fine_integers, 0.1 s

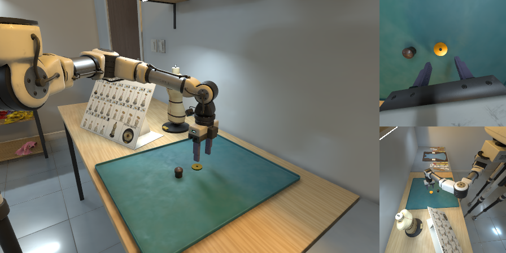R 713 -4 67, -1 2 -100, 96 27 0, 57. Base. Camera 280 -532 447, 54 76 -37, 82 -57 2
71342,-384,6671,-18944,-24872,-145,5660,0,0,0

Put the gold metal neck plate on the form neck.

71123,-905,6197,-19027,-24941,45,5660,0,-2,0
